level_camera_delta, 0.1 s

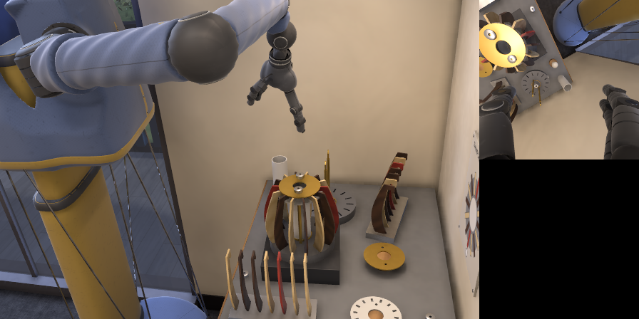R 48 619 1318, -9 95 30, -70 -27 66, 152, tips 0 -92 177, 15 90 178, -15 90 178. Base. Camera 1071, -5 51 86, 100 10 0

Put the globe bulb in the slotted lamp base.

R500498501494497498500t500500500i500500500m500500500 B500500500
